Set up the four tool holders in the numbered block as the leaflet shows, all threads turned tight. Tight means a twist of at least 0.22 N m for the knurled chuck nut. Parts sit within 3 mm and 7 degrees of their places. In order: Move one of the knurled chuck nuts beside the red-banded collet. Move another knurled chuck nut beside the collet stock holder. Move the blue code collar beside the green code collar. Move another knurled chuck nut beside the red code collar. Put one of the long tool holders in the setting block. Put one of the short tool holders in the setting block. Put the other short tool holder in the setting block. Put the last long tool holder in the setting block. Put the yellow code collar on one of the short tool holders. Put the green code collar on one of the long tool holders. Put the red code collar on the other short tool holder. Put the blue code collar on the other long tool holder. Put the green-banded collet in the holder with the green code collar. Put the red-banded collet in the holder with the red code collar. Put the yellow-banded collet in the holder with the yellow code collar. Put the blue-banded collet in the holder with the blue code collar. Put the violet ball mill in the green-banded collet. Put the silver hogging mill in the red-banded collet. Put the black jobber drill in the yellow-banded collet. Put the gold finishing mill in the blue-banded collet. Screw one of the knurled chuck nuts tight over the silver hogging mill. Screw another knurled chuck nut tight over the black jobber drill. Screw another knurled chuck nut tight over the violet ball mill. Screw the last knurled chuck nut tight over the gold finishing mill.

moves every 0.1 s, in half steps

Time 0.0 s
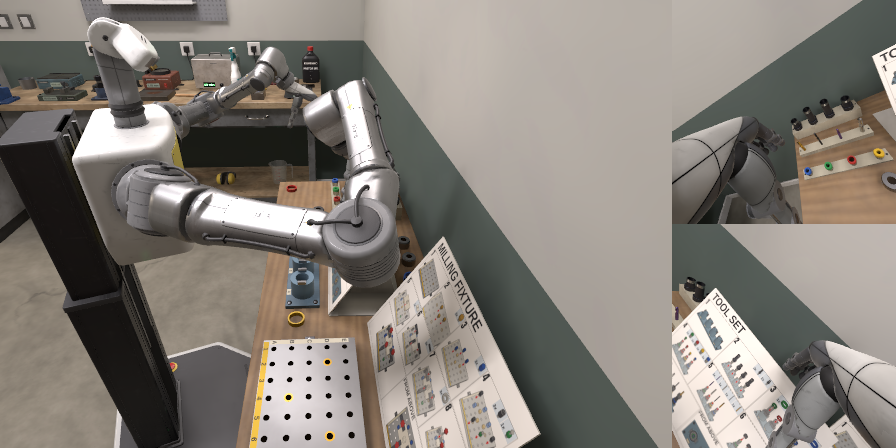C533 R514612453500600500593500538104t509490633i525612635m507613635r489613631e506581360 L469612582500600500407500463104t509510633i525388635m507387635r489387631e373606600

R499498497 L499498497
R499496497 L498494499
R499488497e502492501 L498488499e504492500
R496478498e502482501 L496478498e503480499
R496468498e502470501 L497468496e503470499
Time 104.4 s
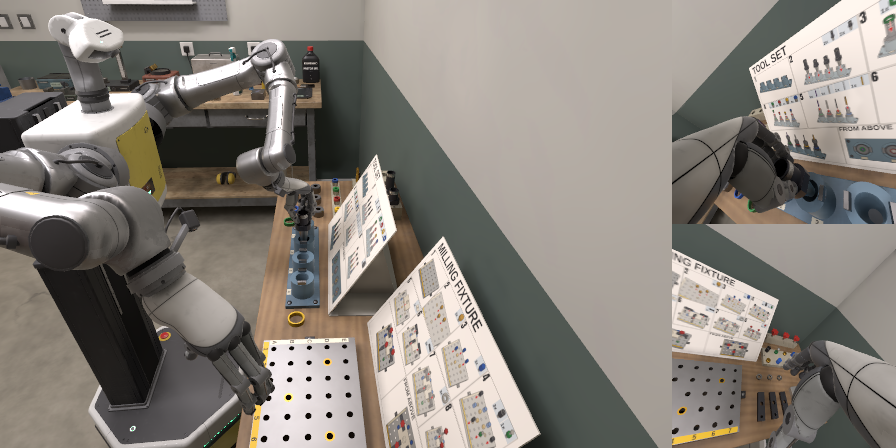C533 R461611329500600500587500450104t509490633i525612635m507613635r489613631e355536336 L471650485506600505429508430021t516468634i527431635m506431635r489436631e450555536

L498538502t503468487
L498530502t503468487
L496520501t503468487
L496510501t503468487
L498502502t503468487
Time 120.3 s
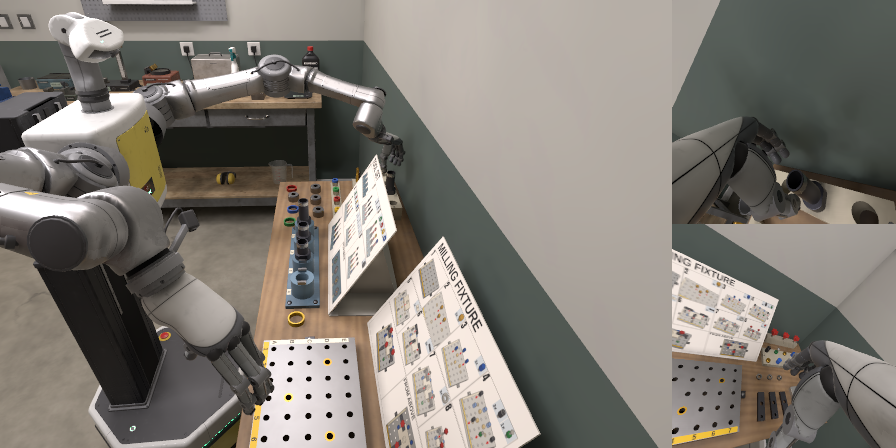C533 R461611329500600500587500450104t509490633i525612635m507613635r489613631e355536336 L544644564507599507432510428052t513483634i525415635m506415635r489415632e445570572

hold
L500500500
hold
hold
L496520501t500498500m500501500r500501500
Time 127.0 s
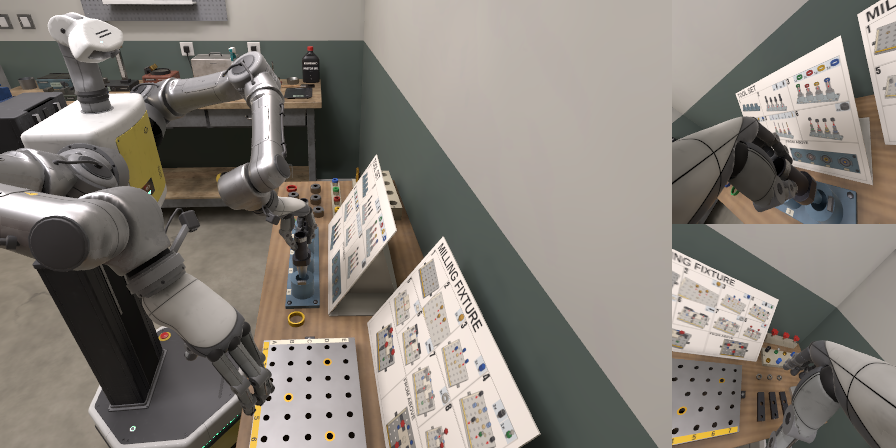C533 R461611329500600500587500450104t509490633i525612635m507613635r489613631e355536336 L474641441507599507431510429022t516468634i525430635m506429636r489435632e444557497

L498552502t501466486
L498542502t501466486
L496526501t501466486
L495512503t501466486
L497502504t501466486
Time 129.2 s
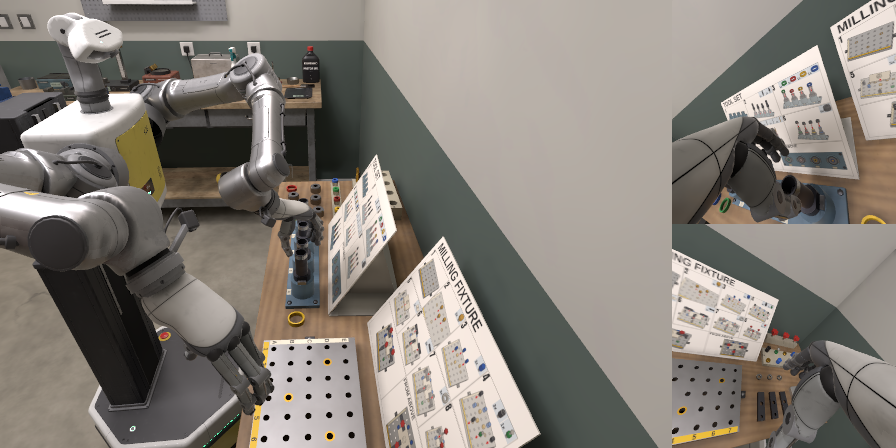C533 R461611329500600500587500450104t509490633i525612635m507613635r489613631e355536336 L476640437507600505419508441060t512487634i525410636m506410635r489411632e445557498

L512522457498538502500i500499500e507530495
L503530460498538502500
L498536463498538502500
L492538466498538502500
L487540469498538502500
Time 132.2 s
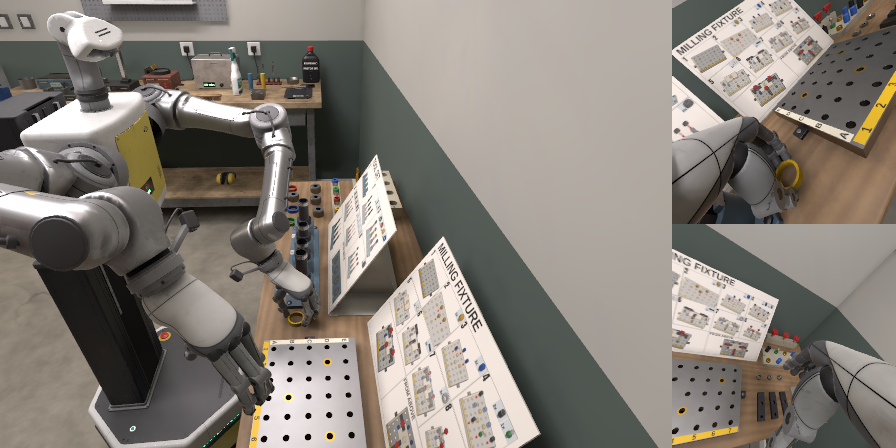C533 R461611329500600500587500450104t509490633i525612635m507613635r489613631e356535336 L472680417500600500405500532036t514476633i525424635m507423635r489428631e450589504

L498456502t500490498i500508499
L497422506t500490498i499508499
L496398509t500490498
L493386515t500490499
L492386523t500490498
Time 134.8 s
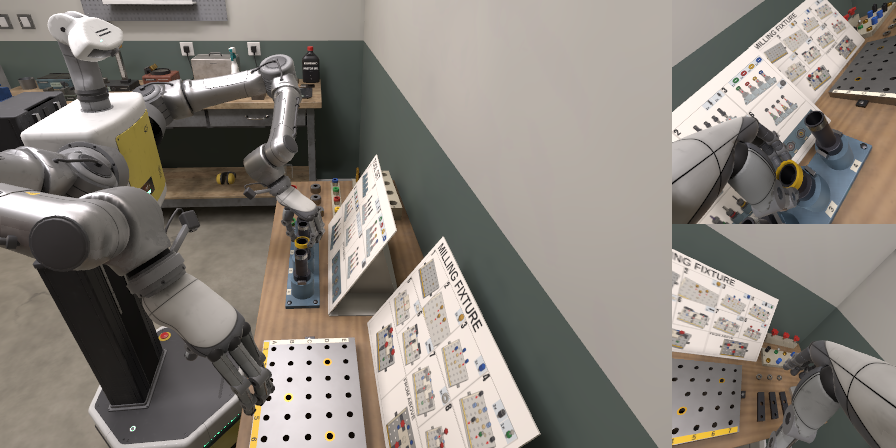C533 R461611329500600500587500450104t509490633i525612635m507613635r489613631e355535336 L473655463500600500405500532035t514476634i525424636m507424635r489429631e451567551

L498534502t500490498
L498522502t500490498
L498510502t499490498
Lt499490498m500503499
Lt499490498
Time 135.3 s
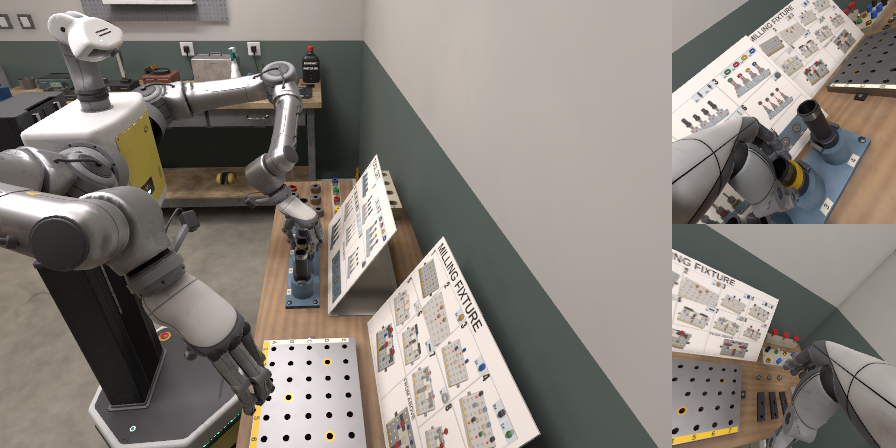C533 R461611329500600500587500450104t509490633i525612635m507613635r489613631e355535336 L473660463500600500405500532035t514476634i525424635m507424635r489429631e452571550

Lt499490498
Lt499490498
Lt500495499i500504499m500501499
L498498502500498500500t500499500i500499500m500500501
Lt500501500m500499500r500499500
L498498502500498500500
Lt500501500i500499500m500499500r500498500
Lt500501500m500498500r500498500
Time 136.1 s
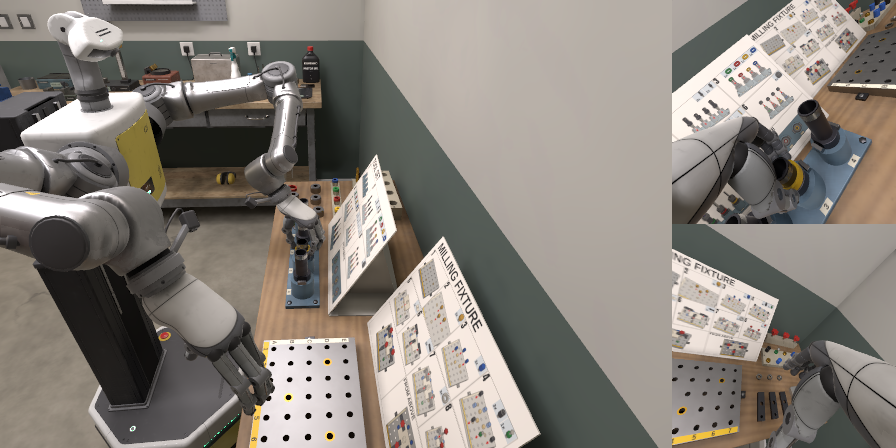C533 R461611329500600500587500450104t509490633i525612635m507613635r489613631e355535336 L473660463500600500405500531039t514478634i525422636m507423635r489428631e452571550

Lt499505500i500494500m500495500r500494500
L498494502t499508500i500492500m500492500r500488500
L498478502t498510500i500490500m500490500r500486500
L498458502t499508500i500492500m500491500r500487500
L499448508r500492500
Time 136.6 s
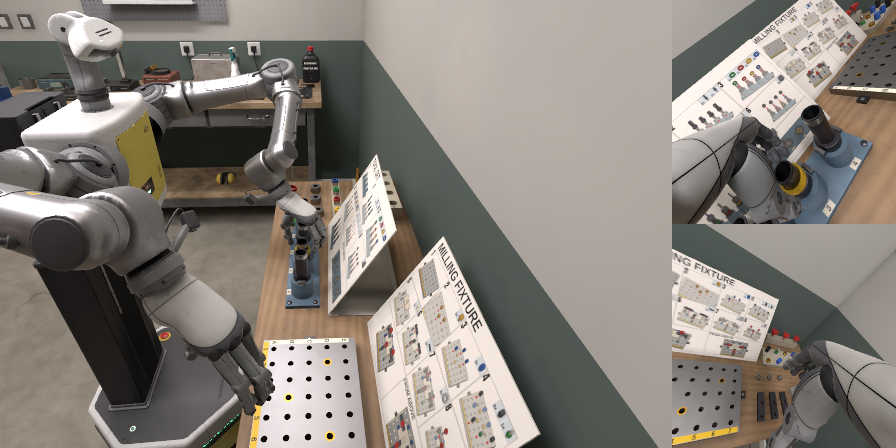C533 R461611329500600500587500450104t509490633i525612635m507613635r489613631e355535336 L473656463500600500405500531060t512488634i525411636m507411636r489412631e451568551

L503446519500498500500
L507446540500494500500
L512444569500490500500
L514446594500488500500
L509456607500488500500
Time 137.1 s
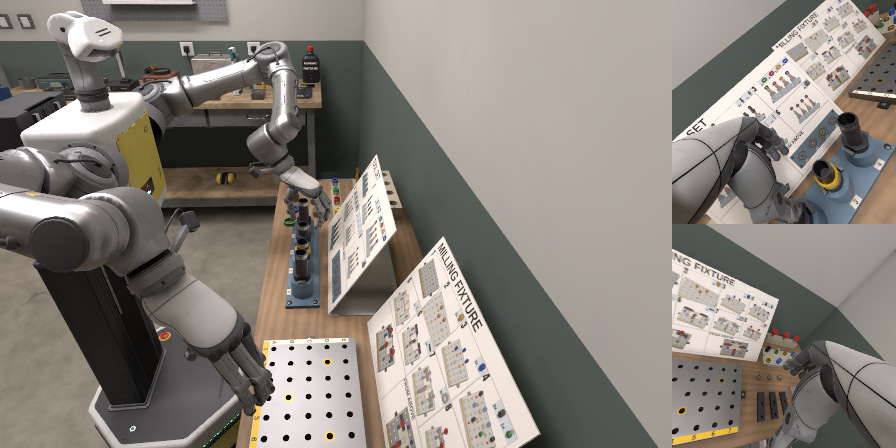C533 R461611329500600500587500450104t509490633i525612635m507613635r489613631e355535336 L476642476501600500403501525064t512490634i525409636m507409635r489409631e445558564

L502468612500488502500
L494478615500486502500
L484494613502486500500
L474510611502486500500
L463528605502486500500
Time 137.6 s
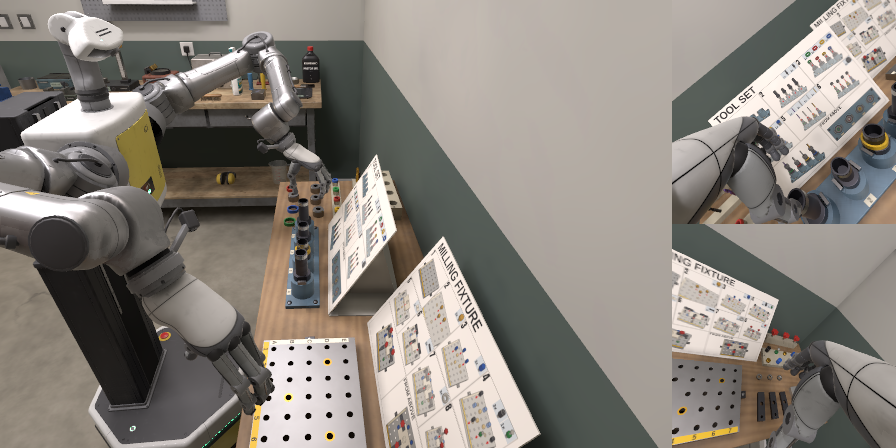C533 R461611329500600500587500450104t509490633i525612635m507613635r489613631e355535336 L474638506500600500401501513064t512490634i525409636m507409635r489409631e431555589

L454546598500486500500e448520562
L447562584500486500500
L443574567502486502500
L446584553502488500500
L448594540502488500500
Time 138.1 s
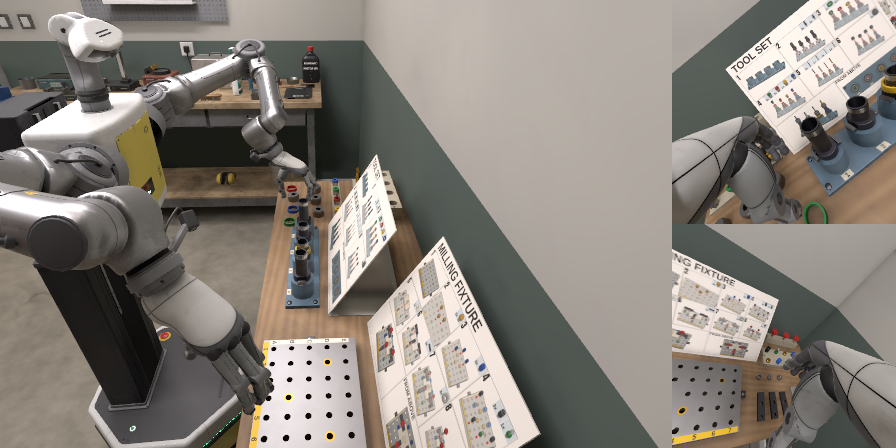C533 R461611329500600500587500450104t509490633i525612635m507613635r489613631e355536336 L461656526500600500400500501064t512490634i525409636m507409635r489409631e421564603

L459588525500488500500
L473574514500490500500
L487550506
L493522503
L496504501
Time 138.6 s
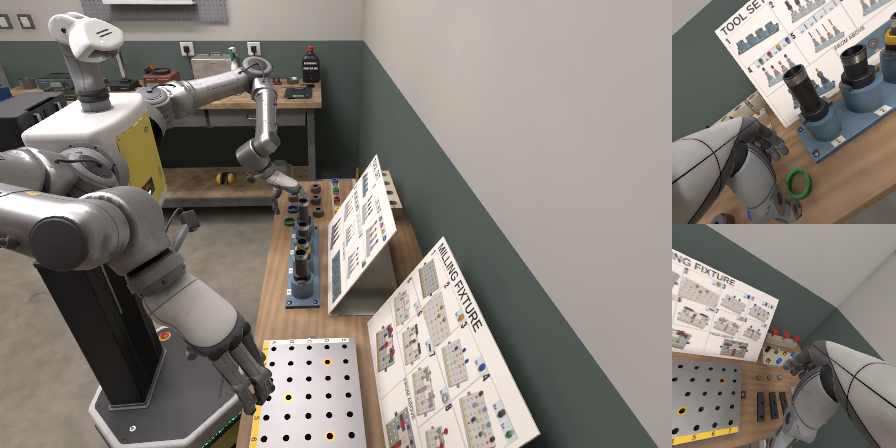C533 R461611329500600500587500450104t509490633i525612635m507613635r489613631e356536336 L455672530500600500400500494064t512490634i525409636m507409635r489409631e423577604

hold
hold
L498514502t501495500i500503500m500504500r500504500e507504495
L497532504t501491500i500507500m500507500r500507500
L497538504t502489500i500510500m500510500r500510500
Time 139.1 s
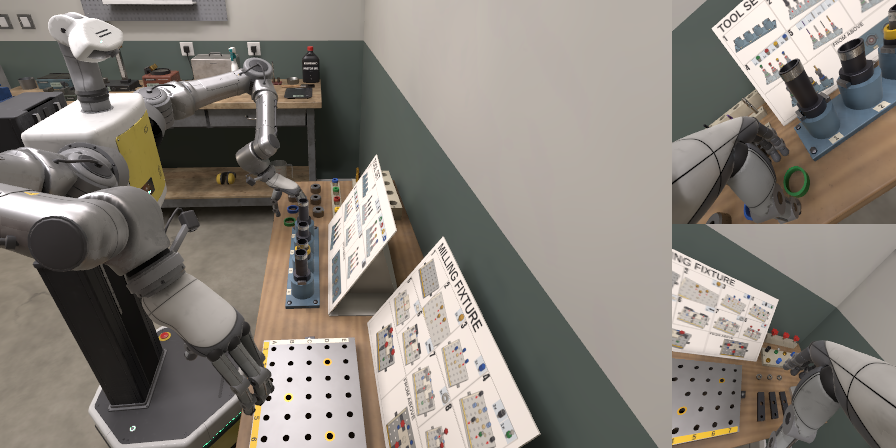C533 R461611329500600500587500450104t509490633i525612635m507613635r489613631e355536336 L455675530500600500400500494057t513485634i525412636m507413636r489412631e424579603

L497532504500498500500t502489500i500511500m500511500r500510500
L498520502t502490500i500511500m500511500r500511500
L498510500t501491500i500506500m500505500r500510500
Lt500503500i500501500r500505500
Lt500498499i499503499m500501499r500504500
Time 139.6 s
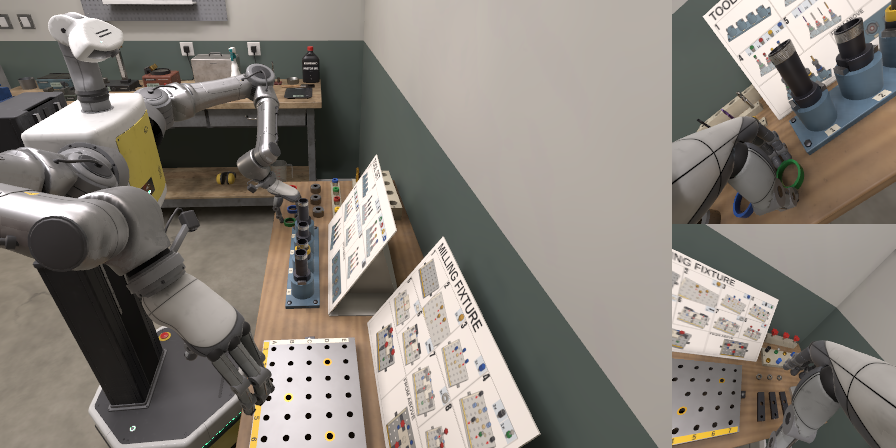C533 R461611329500600500587500450104t509490633i525612635m507613635r489613631e355536336 L455680530500600500400500494037t514476634i526423636m507424636r489427631e425583602

Lt500493498i499506498m500502499
Lt501488498i499507499m500503499
L498496502t501489498
L500476502t501489498i499507499m500504499r500501500
L504450503t501489498
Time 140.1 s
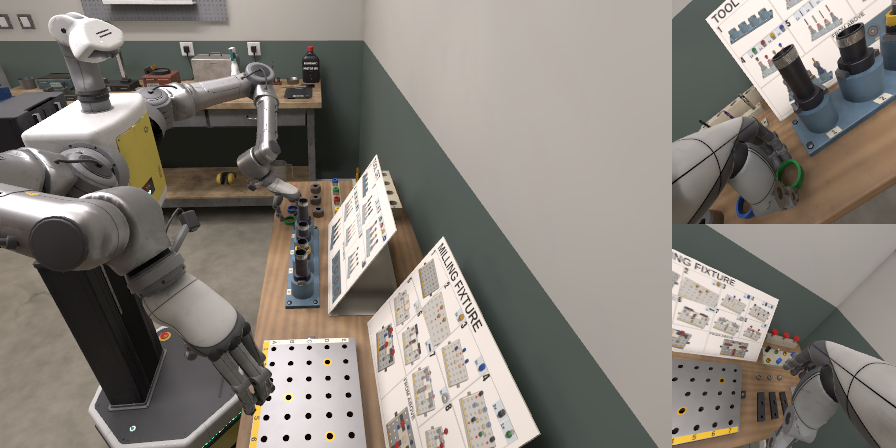C533 R461611329500600500587500450104t509490633i525612635m507613635r489613631e355536336 L455679530500600500400500494035t514475634i525424636m507424635r489430631e424582602

L510424502t500490498i499508498
L518410501t500489498
L527404499t500489498
L534406494t500489498e487430494
L538408482t500489498e497436483
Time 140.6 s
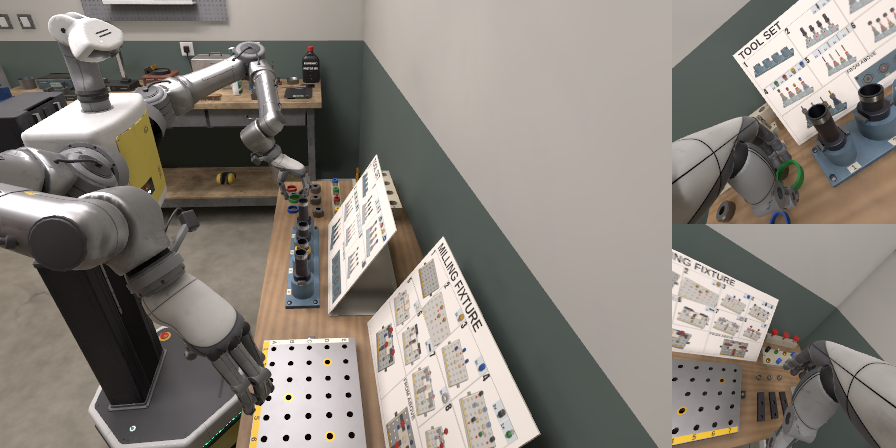C533 R461611329500600500587500450104t509490633i525612635m507613635r489613631e355536336 L462654529500600500400500494035t514476634i525424636m507425635r489430631e420565603

L538414468t500489498e509446473
L535424453t500489498
L529438440t500489498
L521462429t500489498
L513484429t500489498
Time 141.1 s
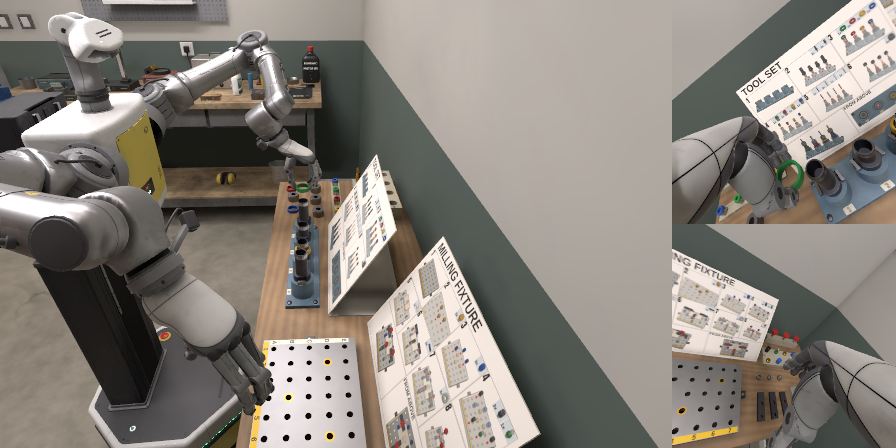C533 R461611329500600500587500450104t509490633i525612635m507613635r489613631e355536336 L470639514500600500400500494035t514476634i525424636m507425635r489430631e426555593

L504506444t500489498
L498516465t500489498
L497514485t500489498
Lt500489498
Lt500489498
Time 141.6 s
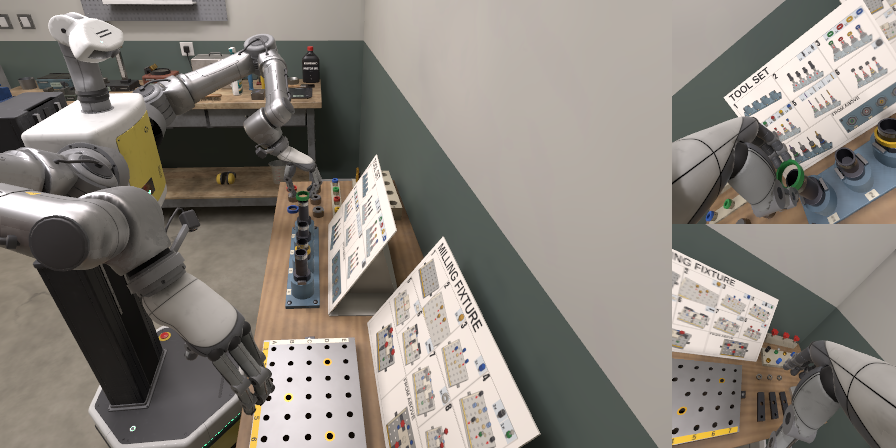C533 R461611330500600500587500450104t509490633i525612635m507613635r489613631e355536336 L470641507500600500400500494035t514476634i525424636m507425635r489430631e433556585

Lt500489498
L498500502t500489498
L497510504t500489498
L497520506t500489498i500507499
L499526506t500489498
L499530504t500489498
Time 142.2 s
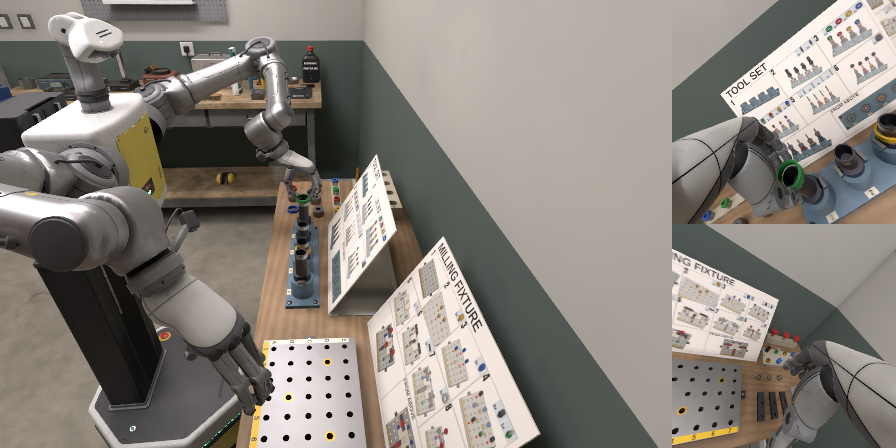C533 R461611329500600500587500450104t509490633i525612635m507613635r489613631e355536336 L470644507500600500400500494035t514476634i525424636m507425635r489430631e434559585

L498540502t500489498
L496552501t500489498e516532491
L498556502t500489498e516534491
L498552502t500489498e516536489
L498534502t500489498
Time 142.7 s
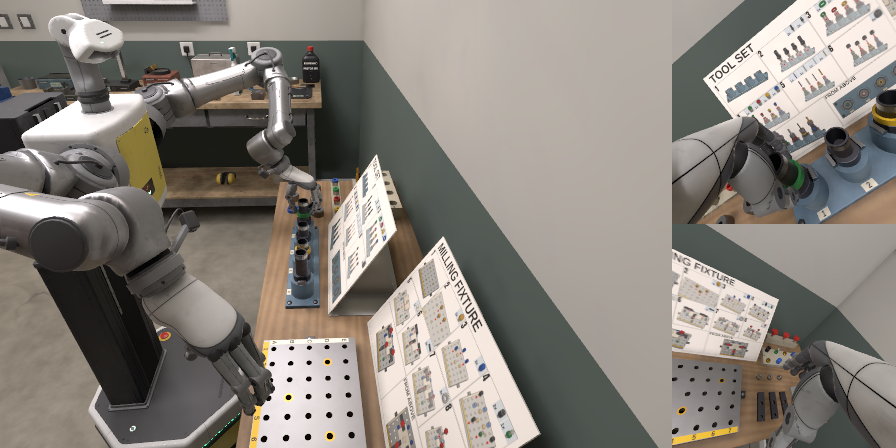C533 R461611329500600500587500450104t509490633i525612635m507613635r489613631e355536336 L470658507500600500400500494035t514476634i526424636m507425635r489430631e438567583

L498518502t500489498
Lt500489498
L498500502t500489498
Lt500489498
Lt500489498
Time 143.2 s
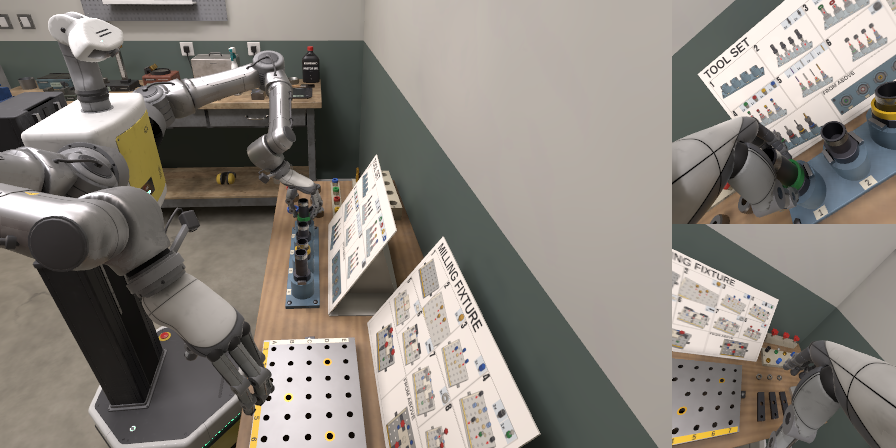C533 R461611329500600500587500450104t509490633i525612635m507613635r489613631e355536336 L470660507500600500400500494035t514476634i526424636m507425635r489430631e438569583

Lt500492499i499505499m500502500
L498498502500498500500t500497500i500502500m500501500
Lt500501500i500499500m500499500
Lr500499500
Li500499500m500499500r500498500
Lt500501500i500499500m500499500
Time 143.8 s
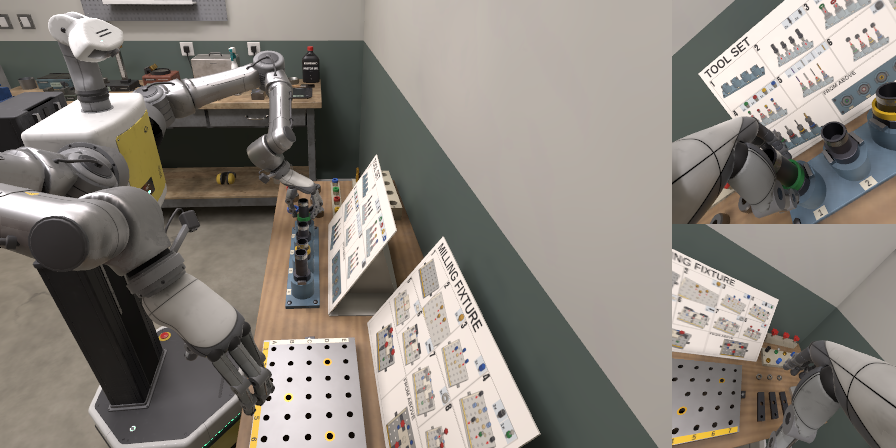C533 R461611329500600500587500450104t509490633i525612635m507613635r489613631e355536336 L470660507500600500400500493038t514477634i526423636m507423635r489429631e439569583

Lt500503500i500497500m500497500r500496500
L498496502t499506500i500493500m500493500r500491500
L498488502t499508500i499491500m500490500r500487500
L498466502t498510500i499490500m500489500r500484500
L498446502t499507500m500492500r500488500
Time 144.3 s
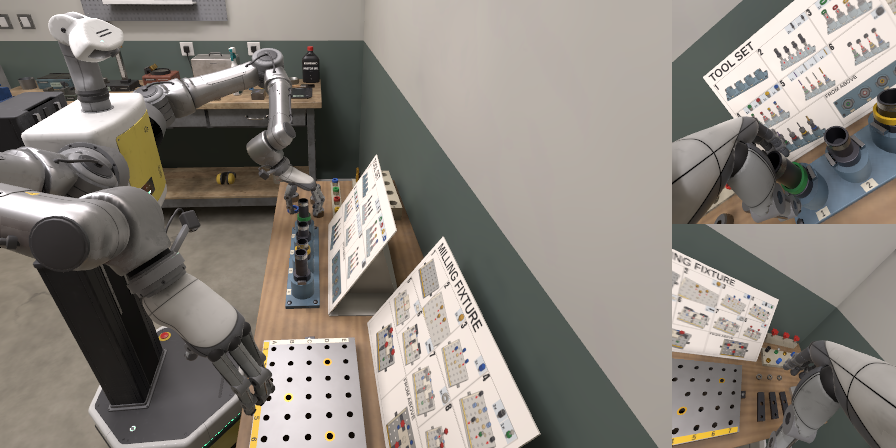C533 R461611329500600500587500450104t509490633i525612635m507613635r489613631e355536336 L470657508500600500400500493057t513486634i525413636m507413636r489415631e438567583

L498432502
L497430504
L495448517
L492472535
L486494567
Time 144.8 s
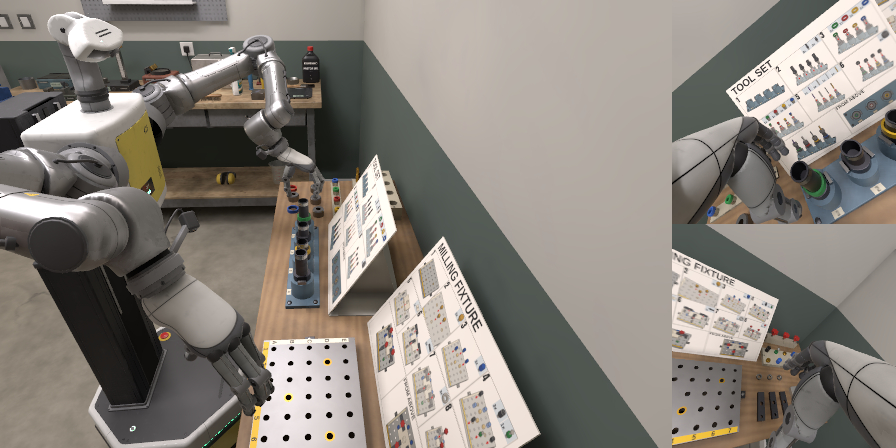C533 R461611329500600500587500450104t509490633i525612635m507613635r489613631e355536336 L469643512500600500400500493064t512490634i525410636m507409635r489408631e432558588

L480506592500498500500
L475516607e419500581
L472520611
L471522609
L471526607500498500500
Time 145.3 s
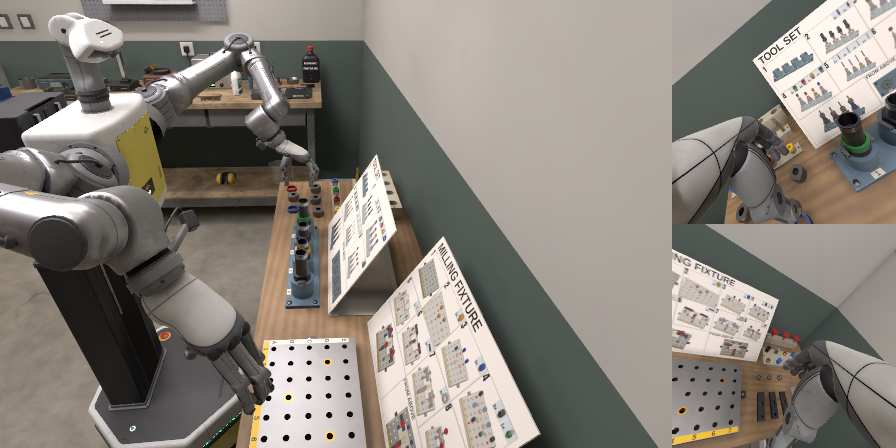C533 R461611329500600500587500450104t509490633i525612635m507613635r489613631e355536336 L463648540500600500400500492064t512490634i525410636m507409635r489408631e410558609

L471530609
L471532609
L471532607e406504538
L469536604500498500500
L470538602
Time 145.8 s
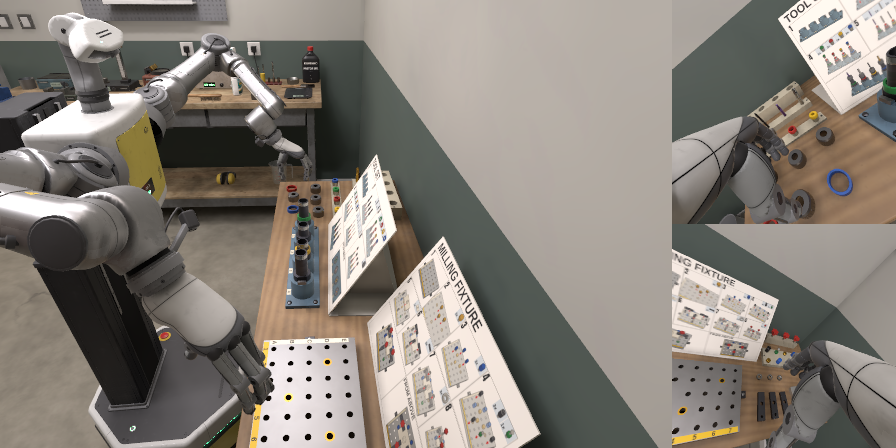C533 R461611330500600500587500450104t509490633i525612635m507613635r489613631e355536336 L456657567500600500400500491064t512490634i525410636m507409635r489408631e384561621

L472542603
L470546600500498500500
L471550592
L478548569
L486542544
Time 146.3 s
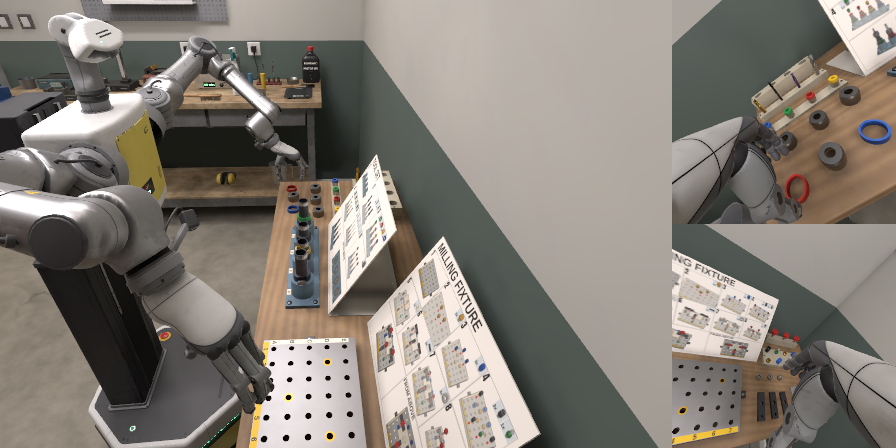C533 R461611330500600500587500450104t509490633i525612635m507613635r489613631e356536336 L451669589500600499400500490064t512490634i525410636m507409635r489408631e369564625

L492526521
hold
hold
hold
hold
hold
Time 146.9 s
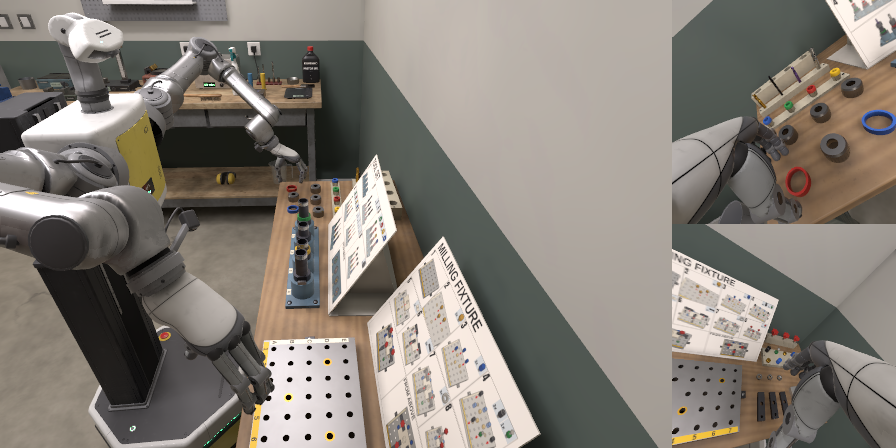C533 R461611330500600500587500450104t509490633i525612635m507613635r489613631e356536336 L450672591500600500401500490064t512490634i525410636m507409635r489408631e369565625

L500498498
hold
L498498498
hold
hold
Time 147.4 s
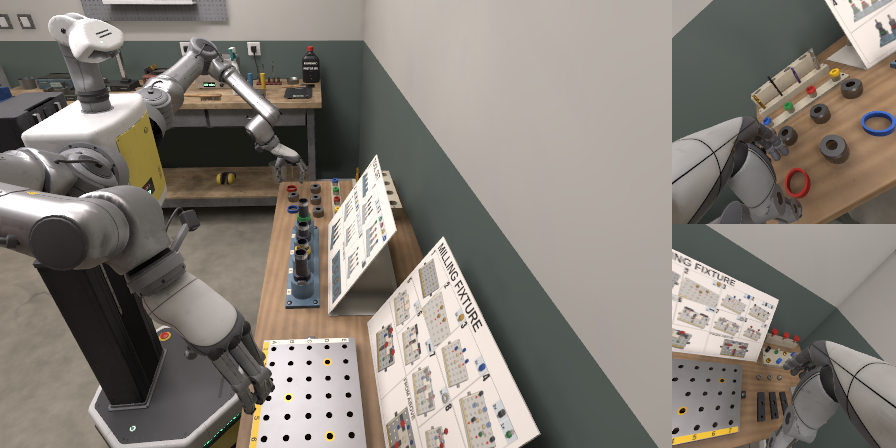C533 R461611330500600500587500450104t509490633i525612635m507613635r489613631e356536336 L450672591500600500401500490064t512490634i525410636m507409635r489408631e370565625

hold
L500516502t501496500i500502500m500504500r500503500
L499532504t501492500i500505500m500507500r500507500
L499538504t502489500i500509499m500510500r500510500e533512498
L500532502t502489500i500510499m500511500r500511500e527512499
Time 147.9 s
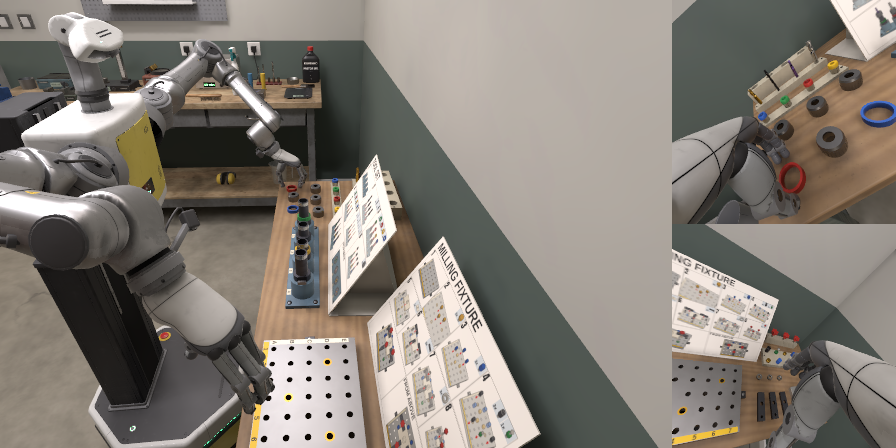C533 R461611330500600500587500450104t509490633i525612635m507613635r489613631e356536336 L450678592500600500400500490047t513481634i525417635m507417636r489417631e373567625

L500520500t502490500i500511500m500511500r500511500
L496510499t502491500i500511500m500505500
L498502500t500502500i500501500m500501500r500505500
Lt500497499i500500499m500501499r500503500
Lt500493498i499502499m500503499
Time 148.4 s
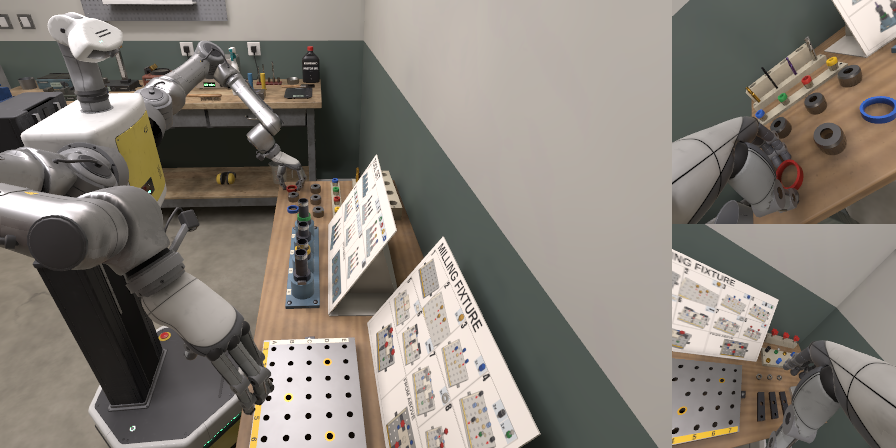C533 R461611330500600500587500450104t509490633i525612635m507613635r489613631e356536336 L450680591500600500401500490037t514477634i525422635m507423635r489427631e375568625

Lt501489498i499505499
L498496500t501489498
L499478492t501489498i499506499m500504499r500501500
L505454481t501490498m500505499
L512436457t500490498i500507499r500501500
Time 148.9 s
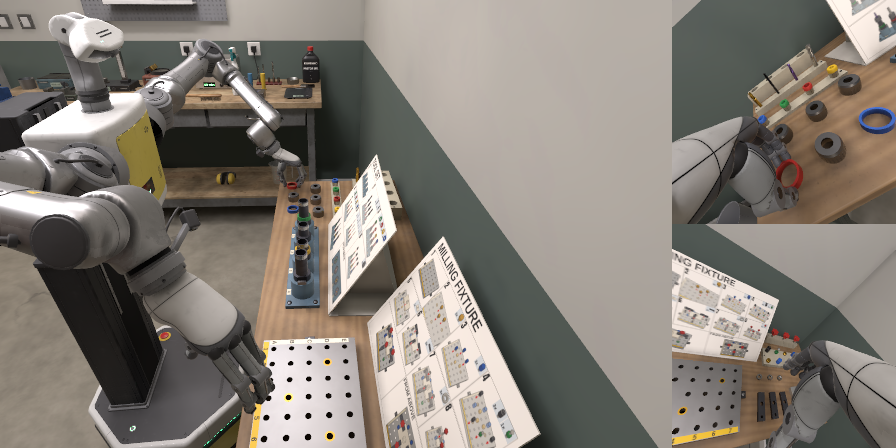C533 R461611330500600500587500450104t509490633i525612635m507613635r489613631e356536336 L451674589500600500401500490035t514475634i525423635m507424636r489429631e374566625

L518428434t500490498
L522430421t500490498
L525434415t500489498i499506499
L524440411t500489498e560482480
L524442409t500489498
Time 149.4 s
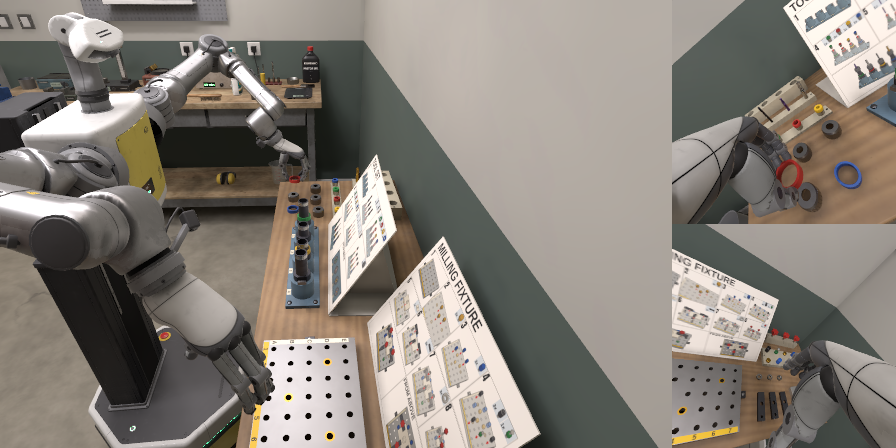C533 R461611330500600500587500450104t509490633i525612635m507613635r489613631e356536336 L457657567500600500401500490035t514475634i525423635m507424636r489429631e382562623

L525446407t500489498
L523450405t500489498
L523454403t500490498
L521458402t500490498
L522460400500500500500t500490498e593480443
